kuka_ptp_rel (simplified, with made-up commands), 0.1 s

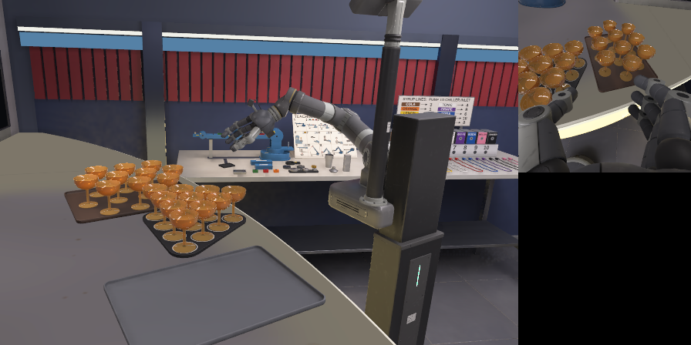R joints 27 83 117 131 100 -71 -29, 395 440 230, 25 78 -57, 95 -30 0, 96, tips 0 -61 176, 30 58 178, 0 59 178, -30 58 178. Torso joints 770. Base. Camera -957 1177 575, 81 -51 -29, -53 -85 3

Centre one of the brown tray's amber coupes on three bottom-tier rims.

PTP_REL {A1 -0.07, A2 -0.01, A3 -0.06, A4 -0.06, A5 -0.04, A6 0.00, A7 0.01}
GRIP(96.8)
SET_base({forward 30.9, left 0.1, turn_left 0.50})
